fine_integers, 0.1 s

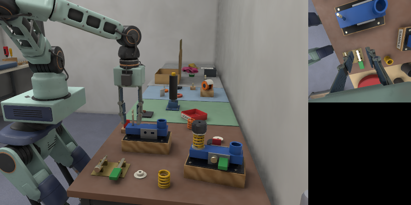R 385 -95 169, 0 1 -100, 100 1 0, 42. Base. Camera 603 -909 483, -16 94 -29, 99 16 -1
38498,-9500,16860,-22113,-22260,-81,4211,0,0,0

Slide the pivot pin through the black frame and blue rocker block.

35444,-13260,15199,-22031,-22321,62,4212,-14,0,1
